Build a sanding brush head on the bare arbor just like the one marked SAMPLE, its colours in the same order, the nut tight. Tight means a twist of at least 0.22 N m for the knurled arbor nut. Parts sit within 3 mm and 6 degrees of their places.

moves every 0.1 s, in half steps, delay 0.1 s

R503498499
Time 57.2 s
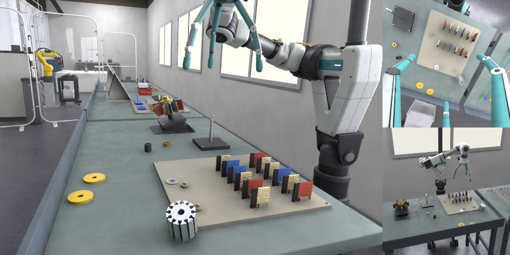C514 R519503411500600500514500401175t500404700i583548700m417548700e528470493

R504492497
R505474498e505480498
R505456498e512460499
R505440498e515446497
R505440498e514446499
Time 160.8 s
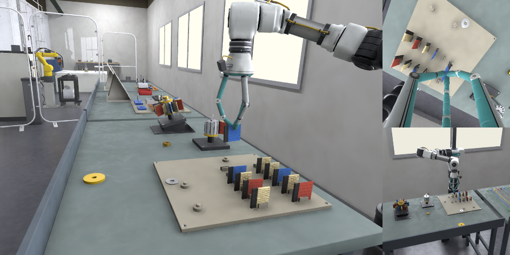C514 R534544434500600500465500594000t500494698i504503699m496504698e570457516

R496470672500470500500t500515494e580524628
R496480675503468499500e585532624
R496480675503468499500e585540613
R496482675503468499500e589544606
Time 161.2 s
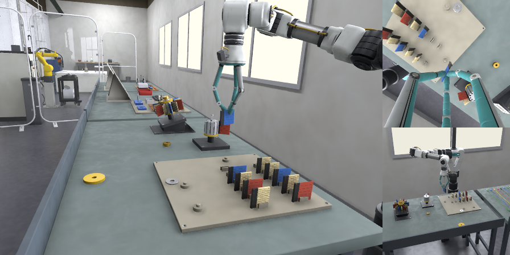C514 R533539461500600499451501587000t500494698i504503699m496504698e582459535

R496482675503470499500e590548597
R495484677503470499500e589550587
R496482675502468501500e587550576
R496486668500470500500
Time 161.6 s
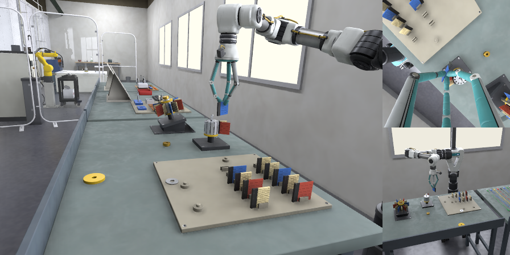C514 R532536488500600499437500578000t500494698i504503699m496504698e596466551

R498504643500474500500
R500528609503480499500
R501550567
R500558533
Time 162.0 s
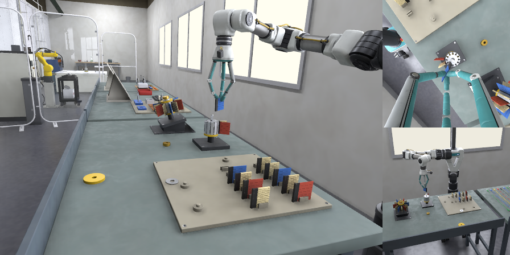C514 R531538510500600499427501569000t500494698i504503699m496504698e607473560

R502544511
R503526502
hold
hold
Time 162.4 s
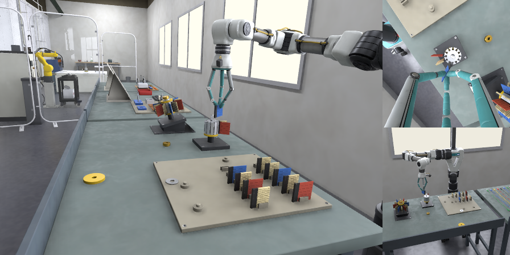C514 R531545513500600500426500567000t500494698i504503699m496504698e609476561

hold
hold
R506502499
R507504497497500501500
R506506499
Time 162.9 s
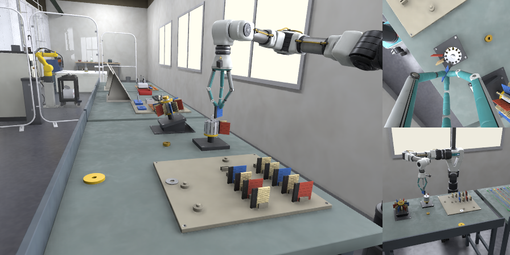C514 R531545513500600500426500567000t500494698i504503699m496504698e609477561

R506508499
R504508498
R504508498
hold
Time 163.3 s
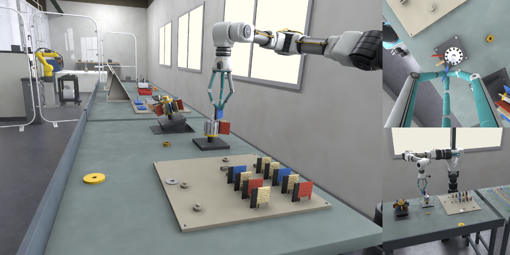C514 R532547513500600499426500567000t500494698i504503699m496504698e610478562

hold
hold
hold
R502516501496500502500
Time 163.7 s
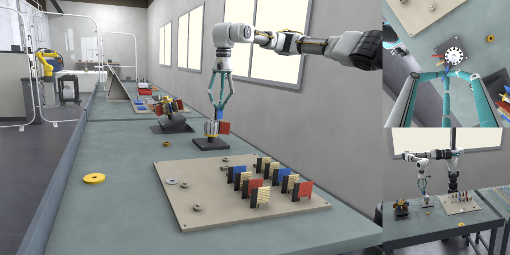C514 R532547513500600499426500567000t500494698i503503699m496504698e610478562

R503532502493500503500
R502548504492500502500
R502554504
R502552501
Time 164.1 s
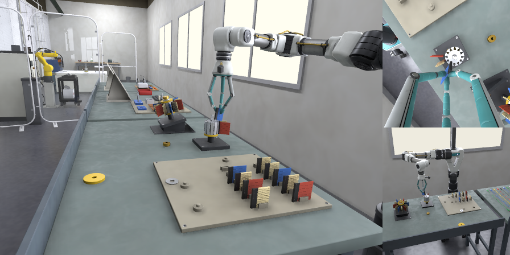C514 R532552513499600496426502567000t500494698i503504698m496504698e612479563

R501542498
R500528496499500502500
R501514498
hold
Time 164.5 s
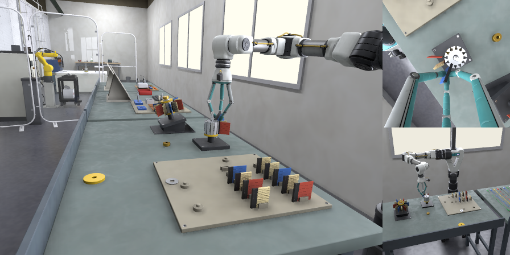C514 R532558513499600495426502567000t500494698i503504699m495504698e612481563

hold
hold
hold
Rt500511496i486491493m513491494
Rt500504499i495497498m505497498
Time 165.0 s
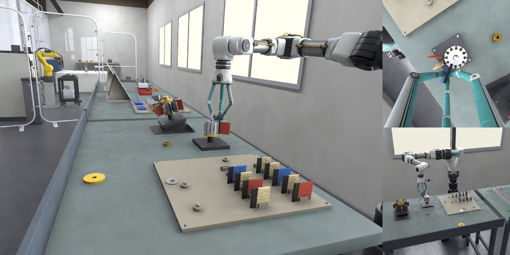C514 R532559514498600495426502567000t500494698i503504699m496504698e612481563

Rt500499500i501500500m499500500
Rt500499500i501500500m499501500
R502498497t500499500i502501500m499501500
R502494497t500498500i502501500m498501500
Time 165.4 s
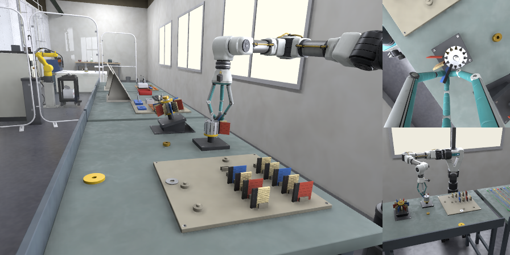C514 R532559513498600495426502567002t500492699i505505699m494505699e612481563

R504472498t500494500i507503500m495502500
R504446493t500491500i509504500m493503500
R513428468502506501500t500494500m494502500e496480495
R527426434503512499500m496501501e485472490
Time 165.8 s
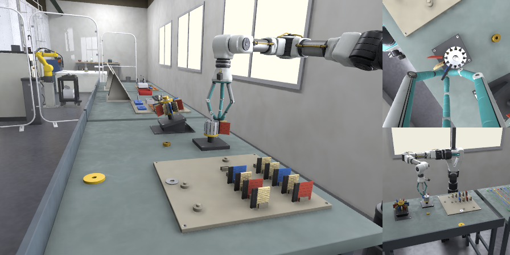C514 R532556513498600495426502567015t500486699i511508699m489508699e612481563

R542450396504518498500t500499501e470466481
R552478369504524498500
R558500352502528497500i501500501
R562512345501530498500
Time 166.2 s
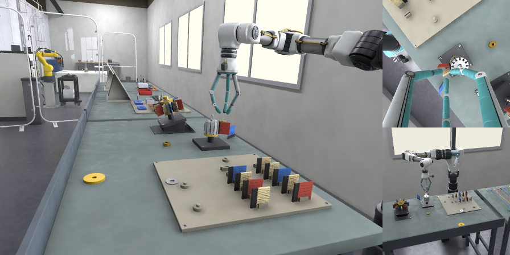C514 R536548501498600497432501573022t500482700i515509699m485509700e609476561

R563514344501530498500
R563516344501530498500i500499500e426462441
R561516343501530498500e419458430
R563516341501530498500e415454418
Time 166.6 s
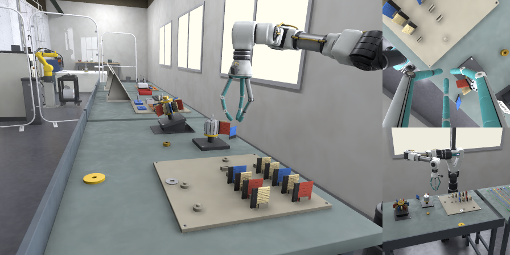C514 R545550477499600498444501583023t500482700i516509700m485509700e598471554

R564516342501530498500e412458404
R563518344501530498500
R560532353501528498500
R555548367500526500500
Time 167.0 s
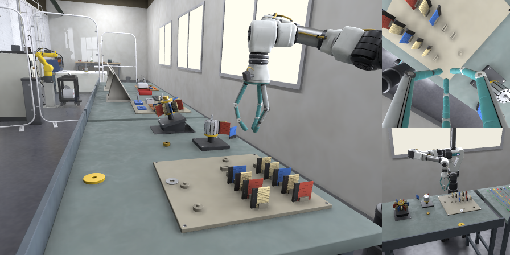C514 R554553453499600500458500591023t500482700i516509700m485509700e583464539

R540560402498520499500
R527562442e463524450
R515546472e482520479
R506526490
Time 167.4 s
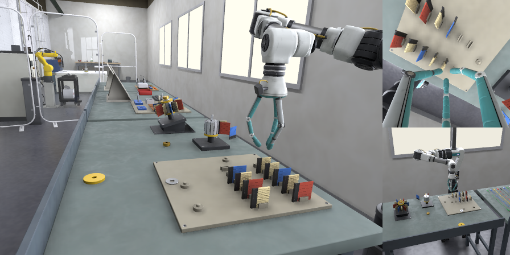C514 R561561436500600501468499595023t500482700i516509700m485509700e572464523

hold
hold
hold
hold
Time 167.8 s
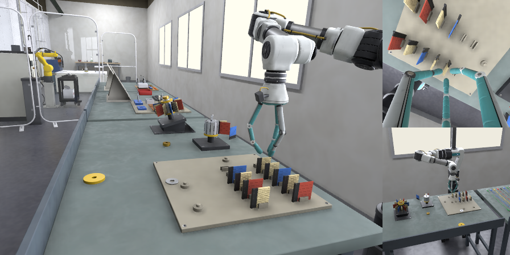C514 R561564435500600500469500595023t500482700i516509700m485509700e571465522

hold
hold
R503498499
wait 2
R504516500t500506500i495497500m505497500
R506532499502498501500
R507536497t500506500i495497500m505497500e492544505
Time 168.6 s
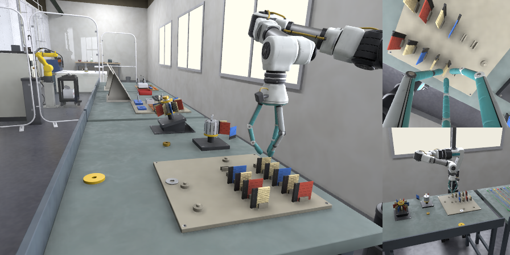C514 R561565435500600500469501595016t500486700i513507700m487507700e571465522

R504528498t500506500i495497500m505497500e491566514
Rt500506500i495497500m505497500e498564518
Rt500501500i495497500m501499500
Rt500500499i494496499
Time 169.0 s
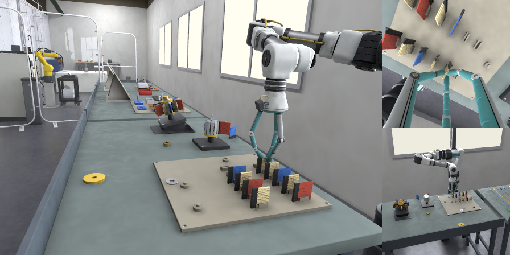C514 R561570435500600500468500595006t500491701i508505700m493505700e570473523

Rt500507498i495496498m506496498
Rt500514495i490493494m513492494
Rt500520493i484489491m520488491
Rt500519492i482486490m520486490
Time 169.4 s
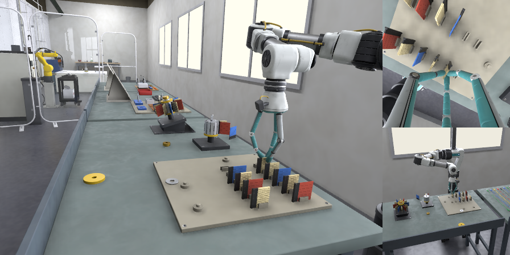C514 R562570435500600500468500595002t500492700i505505699m495505699e570475523

Rm518486491
R503490499t500518493m517485491
R503476499
R503450499
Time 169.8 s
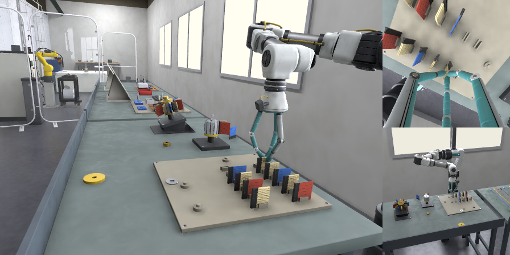C514 R562570435500600500469500595001t500492699i504505699m496505699e570475524

R503420499
R500384500
R496360510500496500500e530432524
R481366545500482500500i483485490e548444551
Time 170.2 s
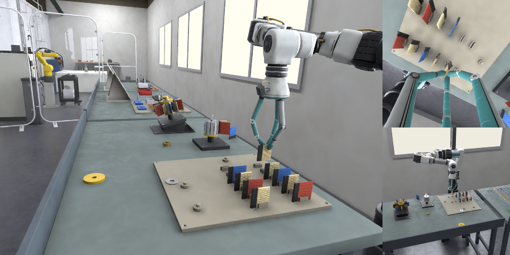C514 R561558436500600500469500595001t500492699i504505699m496505699e572471525

R463388585501466498500
R447426625501454498500i483484491m516484491
R435454648501446498500
R431470658500440500500
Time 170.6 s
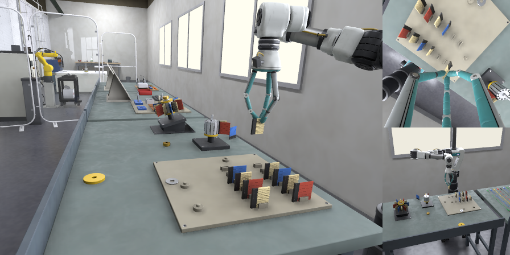C514 R555541448500600500453500588001t500492699i504504699m496504699e580464534

R429478661500438500500e583540590
R429482661502438501500i481487490m519487490e580536579
R428482663502438501500e573532565
R428484663502438501500e566534556
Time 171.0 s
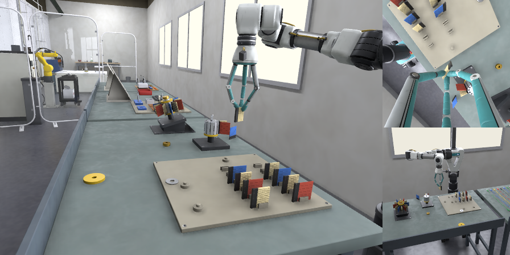C514 R544538473500600499428501569001t500492699i504505699m496505699e592470549

R428482663502436501500e558530546
R429482661502438501500e547522534
R432486656503440502500
R442504634503448502500
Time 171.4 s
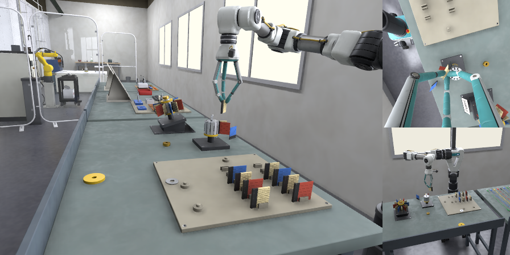C514 R533536498500600499409501542001t500492699i504505699m496505699e602474557

R457526603502460501500
R474548564503474499500
R490558531
R498546511
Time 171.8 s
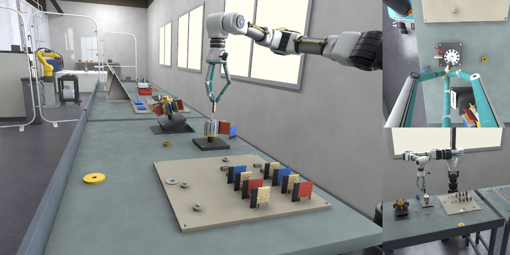C514 R526540514500600499403501523001t500492699i504505699m496505699e605477559

hold
hold
hold
hold
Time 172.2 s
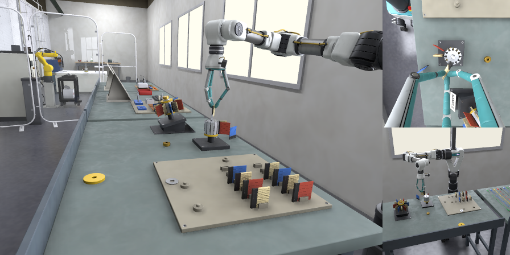C514 R525545515500600500402500521001t500492699i504505699m496505699e605479560

hold
R505502503
R507504507
R506508509
R504508505
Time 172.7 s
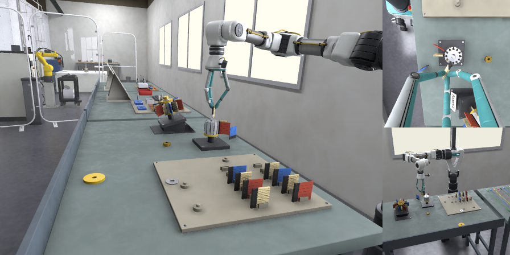C514 R526546516500600500402500521001t500492699i504505699m496505699e606479560

R503510499
R502508497
R504506498
hold
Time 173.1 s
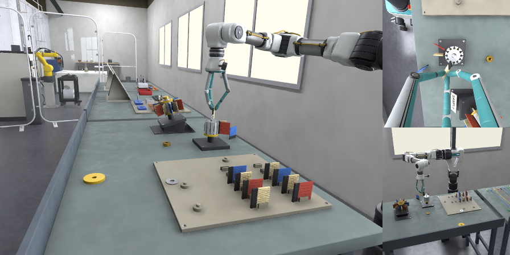C514 R526547516500600500402500521001t500492699i504505699m496505699e606480560

hold
hold
hold
R501512498
R499528497499502497500
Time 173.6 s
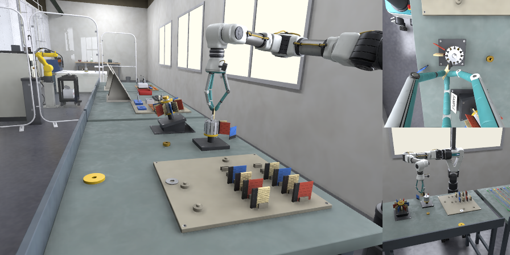C514 R526548516500600500402500521001t500492699i504505699m496505699e607480560

R499544497
R498548499499500497500
R499546497
R501538498
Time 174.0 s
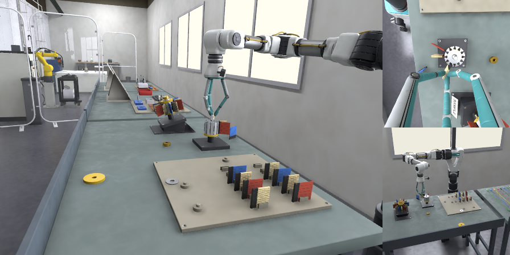C514 R525554516502600500402502522001t500492699i504505699m496505699e606481560

R501524498
hold
hold
Ri482486490m518485490
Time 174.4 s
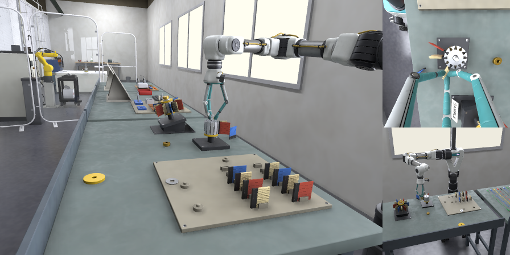C514 R525559516502600500402502521001t500492699i504505699m496505699e605482560

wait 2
Rt500509497i490493496m509493496
R504500498t500501500i499500500m500500501
Rt500499500i501500500m499500500
Rt500499500i501501500m499501500
R501498498t500498499i502500499m498501499
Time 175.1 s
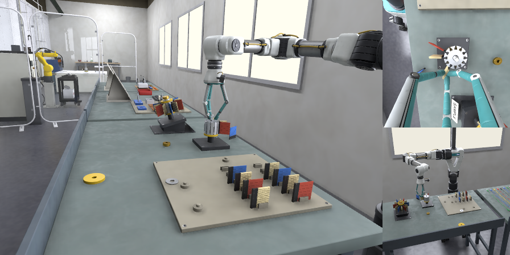C514 R525559516502600500402502521004t500490700i505506700m495506700e605482560

R501492498t500498499i502501499
R501466498t500492500i509504500m492503500
R504440490t500493500i508503500m492503500e498484496
R511424457502510501500t500496500e489474491
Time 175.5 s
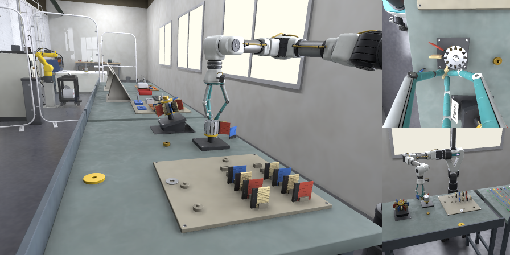C514 R525558516502600500402502521011t500486699i509507699m491507699e605482560

R517428416502520501500i502500500m497500500
R523452373502532501500
R527478345502538501500
R530498329500542500500
